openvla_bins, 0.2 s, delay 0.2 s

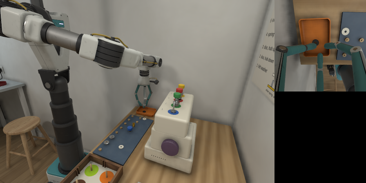R 42 89 969, 0 93 37, -81 21 -55, 23, tips 0 -18 199, 15 9 200, -15 9 200. Base. Camera 500, 1 -93 -36

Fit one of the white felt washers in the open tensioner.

115 141 94 128 128 128 34 128 128 128 128 128 128 128 128 128 128 128 128
